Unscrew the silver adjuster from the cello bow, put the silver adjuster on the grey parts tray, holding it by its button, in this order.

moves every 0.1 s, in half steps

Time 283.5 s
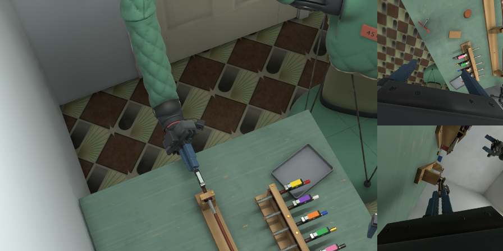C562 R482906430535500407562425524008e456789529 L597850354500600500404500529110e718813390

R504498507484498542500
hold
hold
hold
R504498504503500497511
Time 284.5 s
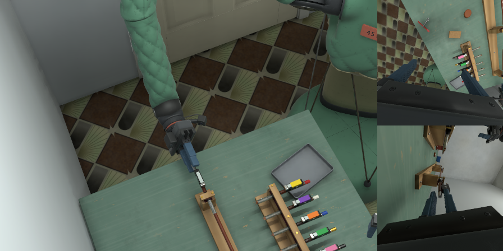C562 R482907430536500407536408514019e456789529 L597850355500600500404500529110e718813390

R501496501540500396500e494512497
R501496501540500396500e495512494
R503498503538500397500e495514494
R503496503538500397500e493512495
R503496503538500394500e493512495
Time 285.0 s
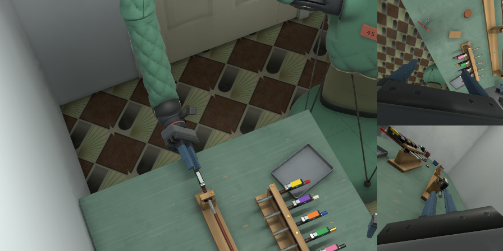C562 R482906430536500407436427475019e455789530 L597850355500600500404500529110e718813390

R503496500538500397500e495512494
R501498501540500396500e495512494
R501496501540500396500e494508497
R503496503540500396500e494510497
R504496502540500393500e495512494
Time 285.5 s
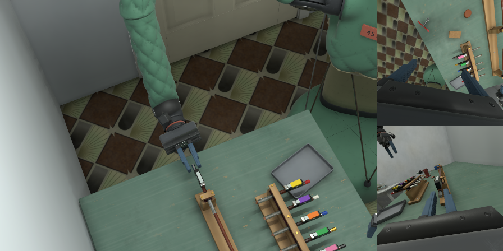C562 R482907430536500407409522465019e455790531 L597850355500600500404500529110e718813390

R503496500540500396500e495510494
R501496501538500397500e495510494
R501496501538500397500e496510493
R503498503540500396500e496510493
R503496503540500398500e496510493
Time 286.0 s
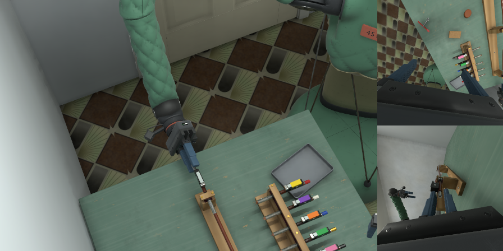C562 R482907430536500407472595489019e455790532 L597850355500600500404500529110e718813390

R501496501540500398500e495510494
R501496501540500396500e495510494
R501496501538500400487e496510493
R504496502529500425500
R504496502517500457500
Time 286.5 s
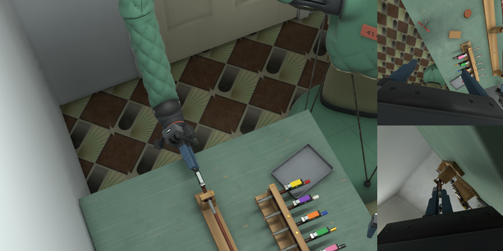C562 R482907430536500407551584520009e454791533 L597850355500600500404500529110e718813390

R503496503497500506500e498508489
R503496503481500547500e498508486
R504496502470500579497e498508489
R504496502463500599500e498508489
R503496503462500603500e498508489
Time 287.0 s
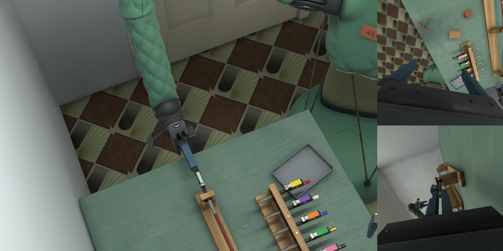C562 R482907430536500407495600498008e455790532 L597850355500600500404500529110e718813390

R503496503460500607500e496508487
R503496503459500606500e495510488
R503496503460500604500e496510490
R503496503460500604500e496510490
R503496503460500607500e498508489
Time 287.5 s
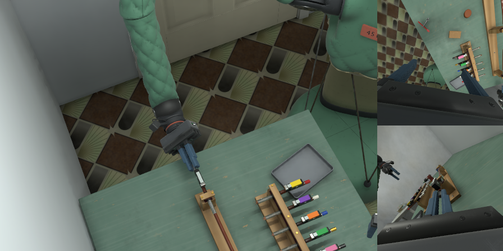C562 R482907430536500407417545468008e455790532 L597850355500600500404500529110e718813390

R503496503460500607500e498510489
R504496502460500604500e496510490
R503496503460498604500e496510490
R503496503460498607500e498510486
R503496503460500604500e498508486
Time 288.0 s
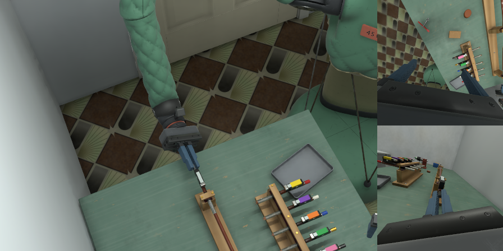C562 R482907430536500407417454468008e455789531 L597850355500600500404500529110e718813390

R503496503460500604500e496510487
R503496503462500603500e496510490
R503496503462498603500e498508489
R503496503459498606500e498508489
R501496504460500604500e499508487
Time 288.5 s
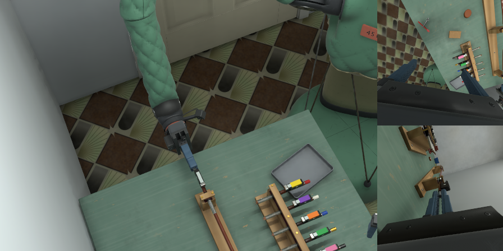C562 R482907430536500407505400502008e455789530 L597850355500600500404500529110e718813390

R501496504460500607500e499506487
R501496504462500603500e498506489
R503496506466500591500
R501496507473500571500e498508489
R501496507486500540500
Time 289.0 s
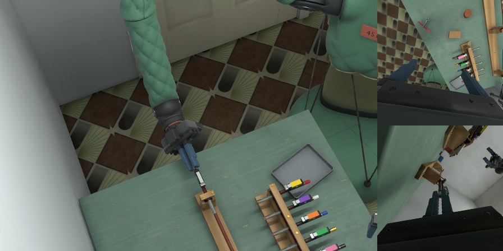C562 R482907431536500407573438528008e456789529 L597850355500600500404500529110e718813390

hold
R503496506500500503500
L503496503
hold
R503496506500498497511
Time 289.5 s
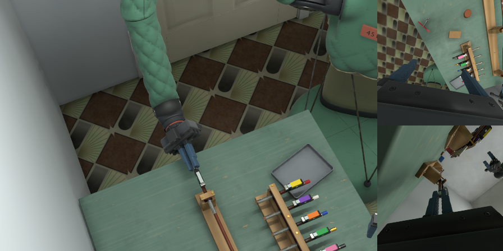C562 R482907431536500407575440528008e456788529 L597850355500600500404500529110e718813390

R501496504502498496500
R501496501505500487500
R503496497517500457500e495512491
R504498499529500425500e495512491
R503496500534500407500e495514491
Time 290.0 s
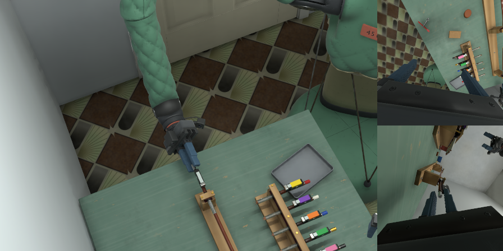C562 R482907431536500407545412517019e456789530 L597850355500600500404500529110e718813390

R501496501538500400500e496512493
R501496501540500396500e494510497
R503496503540500393500e494512497
R503496503538500397500e495512494
R501496501538500397500e495510494
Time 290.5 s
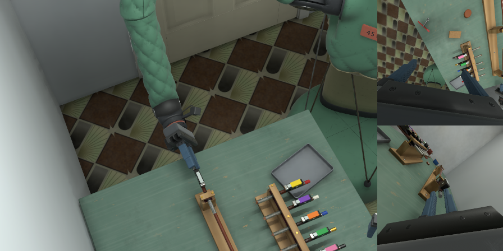C562 R482907431536500407452414481019e455789530 L597850355500600500404500529110e718813390

R503496500538500397500e493512495
R503498500540500396500e493512495
R501496501538500397500e494510497
R503496503538500397500e496510496
R503496503540500396500e496508496
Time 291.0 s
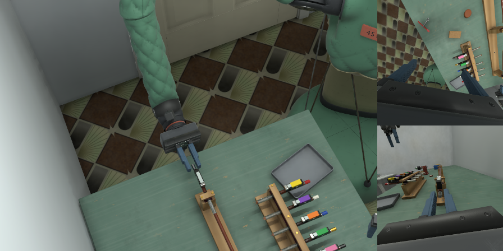C562 R482907431536500407407501464019e455790531 L597850355500600500404500529110e718813390

R501496501540500396500e495510494
R501496501540500396500e495510494
R503498503538500397500e495512491
R504496502538500397500e496510493
R503496500540500396500e495510494
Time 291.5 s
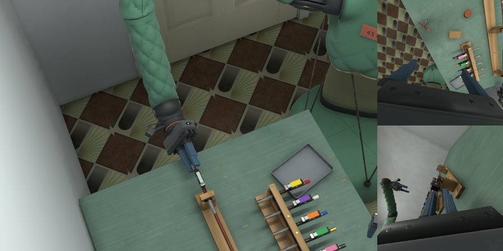C562 R482907431536500407454587482019e455790532 L597850355500600500404500529110e718813390

R501496501538500397500e495510494
R501496501540500396500e496510493
R503498503540500396500e496510493
R501496501538500403487
R501496501530500423500e496508493
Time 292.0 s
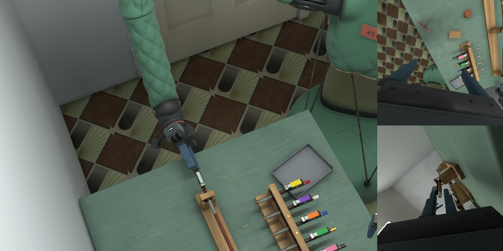C562 R482907431536500407543589517019e454791533 L597850355500600500404500529110e718813390

R501496501516500455500
R504496502498500504500
R504496502482500549500e498508489
R504496502470500579500e499506484
R504496502463500599497e498508486
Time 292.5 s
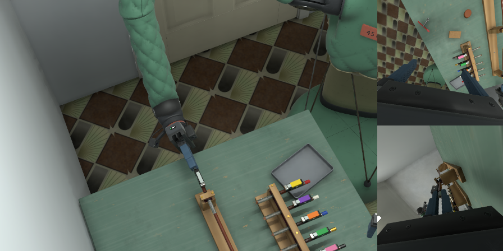C562 R482907431536500407515599506009e454790533 L597850355500600500404500529110e718813390

R504496502460500607500e498508489
R504496502460500607500e498510489
R504496502460498607500e498510489
R504496502462498606500e498510486
R504498502459500609500e496510487
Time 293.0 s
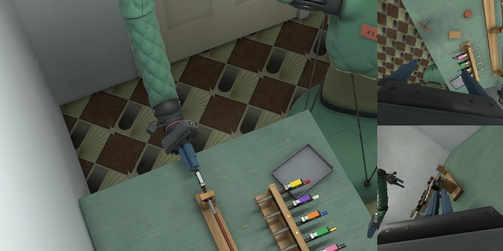C562 R482907431536500407428563472008e455790532 L597850355500600500404500529110e718813390

R504498502457500607500e495512488
R504498502460500607500e496510487
R504498502462500606500e496506487
R503498500460498607500e496506490
R503498500462498606500e498510489
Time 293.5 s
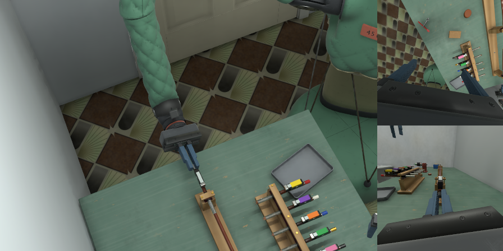C562 R482907431536500407413465466008e455790531 L597850355500600500404500529110e718813390

R503498500460500607500e499508487
R501498501460500607500e498508486
R501498501460500604500e498506486
R503498503460500607500e498506486
R503496503462500606500e499506490
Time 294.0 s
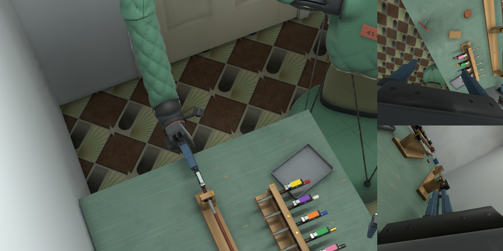C562 R482907431536500407485401495008e455789530 L597850355500600500404500529110e718813390

R503496503460500604500e498506489
R501496504460500604500e498508489
R501496504462500603500e498506489
R501496504467500588500
R501496504474500570500e498508489
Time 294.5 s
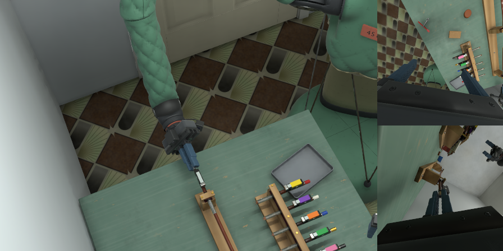C562 R482907431536500407562426524008e455789530 L597850355500600500404500529110e718813390

R500496506486500540500
hold
R501496504
R501496504500500500500
hold
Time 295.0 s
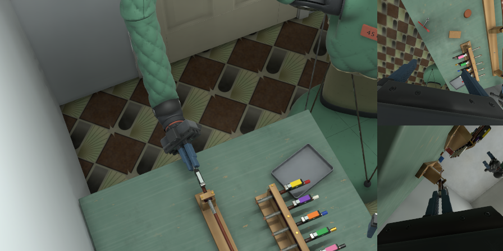C562 R482907431536500407575440529008e456789530 L597850355500600500404500529110e718813390

R501496504500500500511
R501496504502500496500
R503496500506500486500
R504496499516500455500e496510490
R503496500529500425500e496512490
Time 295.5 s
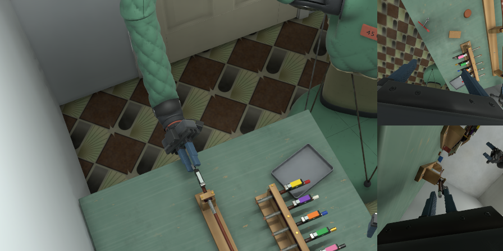C562 R482907431536500407559422523019e456789530 L597850355500600500404500529110e718813390

R503496500535500405500e495510494
R503496500538500400500e495512494
R503498503538500397500e495512494
R501496501538500397500e495512494
R501496501540500396500e494510497
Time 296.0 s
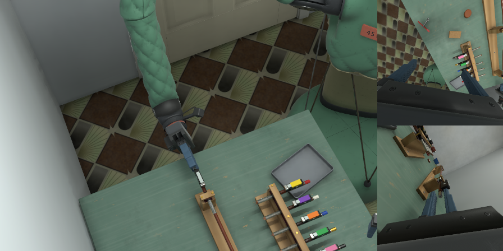C562 R482907431536500407469406488019e455789530 L597850355500600500404500529110e718813390

R501496501538500397500e494510497
R503496503538500397500e495512494
R503496503538500397500e495512494
R501496501540500396500e495510494
R503496500538500397500e495512494
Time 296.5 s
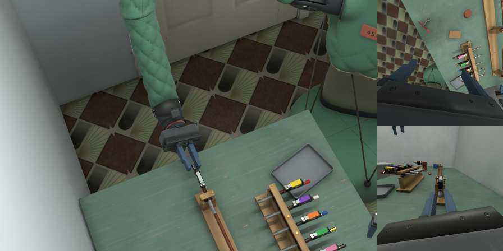C562 R482907431536500407409481464019e455790531 L597850355500600500404500529110e718813390

R503496500540500396500e495512494
R503498503540500398500e495510494
R503496503540500396500e495510494
R503496503538500397500e496510493
R501496501540500396500e496510493
